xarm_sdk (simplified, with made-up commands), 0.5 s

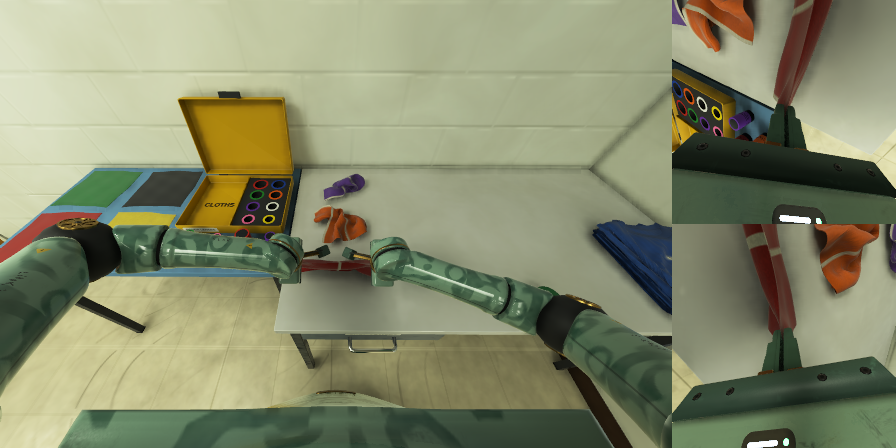R 454 -113 906, 47 0 -88, 88 -1 47, 2. L 460 112 906, 46 1 -89, -89 0 -46, 2. Base. Head 0 49. Camera 114 0 1473, 66 0 -75, 0 -100 0
right.set_servo_cartesian([453.7, -113.0, 906.3, 152.1, 0.1, 89.6])
right.set_gripper_position(18)
left.set_servo_cartesian([460.1, 112.3, 906.4, -152.4, 0.3, -89.8])
left.set_gripper_position(19)
base.move(0.0, 0.0, 0.0)
head.move(0.0, 48.7)

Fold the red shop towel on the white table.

right.set_servo_cartesian([419.8, -112.1, 879.4, 145.2, 0.0, 89.6])
right.set_gripper_position(6)
left.set_servo_cartesian([424.7, 113.3, 879.1, -145.1, 0.2, -89.7])
left.set_gripper_position(7)
head.move(-0.1, 48.6)
